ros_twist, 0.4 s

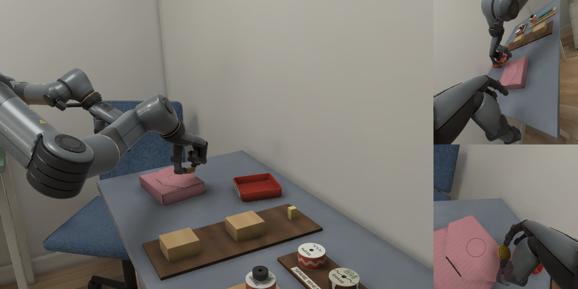R 547 -246 58, 0 0 -100, 99 15 0, 16, tips 17 24 108, 26 66 110, 6 45 63, -13 42 57. L 447 5 96, 9 0 -100, -56 82 -5, 49, tips 17 -2 123, 28 -92 125, 6 -44 75, -13 -40 67. Base. Camera -36 -1189 511, 55 77 -33, 80 -60 -6

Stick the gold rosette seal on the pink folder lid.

right_twist: {linear: {x: -0.033, y: 0.119, z: -0.017}, angular: {x: 0.01, y: 0.01, z: 0.04}}
right_gripper: {position: 0.000}
right_thumb: {thumb_x: 0.000, thumb_y: 0.000, thumb_z: 0.000}
right_index: {index_x: 0.000, index_y: 0.000, index_z: 0.000}
right_middle: {middle_x: 0.000, middle_y: 0.000, middle_z: 0.000}
right_ring: {ring_x: 0.000, ring_y: 0.000, ring_z: 0.000}
left_twist: {linear: {x: 0.000, y: 0.000, z: 0.000}, angular: {x: 0.00, y: 0.00, z: 0.00}}
left_gripper: {position: 0.049}
left_thumb: {thumb_x: 0.000, thumb_y: 0.000, thumb_z: 0.000}
left_index: {index_x: 0.000, index_y: 0.000, index_z: 0.000}
left_middle: {middle_x: 0.000, middle_y: 0.000, middle_z: 0.000}
left_ring: {ring_x: 0.000, ring_y: 0.000, ring_z: 0.000}
cmd_vel: {linear: {x: 0.000, y: 0.000}, angular: {z: 0.000}}
